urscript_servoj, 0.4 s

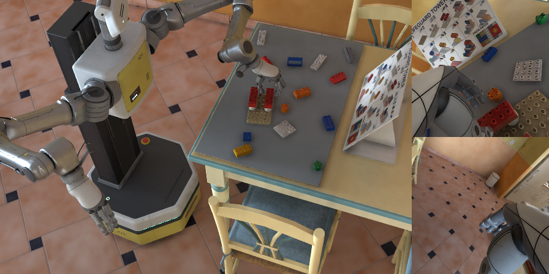R joints 82 134 -70 101 -76 70 -165, 371 -621 285, 0 0 -100, 90 -43 0, 104, tips 9 -10 133, 25 112 135, 7 113 135, -11 113 131. L joints 82 67 -80 132 53 -87 100, 603 199 87, 1 3 -100, -97 -24 -2, 39, tips 14 -23 134, 25 -78 136, 7 -78 135, -11 -44 71. Torso joints 555. Base. Camera 1070 -1174 1608, -31 55 -78, 91 41 -7
servoj([1.4370, 2.3454, -1.2176, 1.7582, -1.3278, 1.2275, -2.8823]) # right
rq_move(0) # right
set_thumb([0.009, -0.010, 0.133]) # right
set_index([0.025, 0.112, 0.135]) # right
set_middle([0.007, 0.113, 0.135]) # right
set_ring([-0.011, 0.113, 0.131]) # right
servoj([1.4302, 1.1618, -1.3916, 2.3104, 0.9274, -1.5142, 1.7518]) # left
rq_move(158) # left
set_thumb([0.014, -0.023, 0.134]) # left
set_index([0.025, -0.078, 0.136]) # left
set_middle([0.007, -0.078, 0.135]) # left
set_ring([-0.011, -0.044, 0.071]) # left
set_torso([0.555])
set_base([0.000, 0.000, 0.0000])

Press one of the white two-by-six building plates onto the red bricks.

servoj([1.4449, 1.1654, -1.3892, 2.3097, 0.9462, -1.5163, 1.7475]) # left
rq_move(159) # left
set_thumb([0.013, -0.023, 0.134]) # left
set_ring([-0.011, -0.044, 0.070]) # left
set_base([0.000, 0.000, 0.0003])
